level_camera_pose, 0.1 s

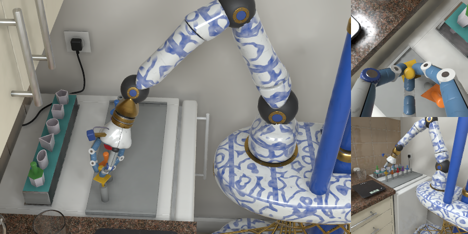R -204 1108 993, -38 86 -33, -24 26 94, 11, tips 0 -13 146, 11 6 146, -12 7 146. Base. Camera 2091, 0 68 74, 100 0 0
R449777498462586467476526594011t500500500i500500500m500500500 B500500500

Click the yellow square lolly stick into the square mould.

R447766501460586469482526595000t500510495i488493493m512493493
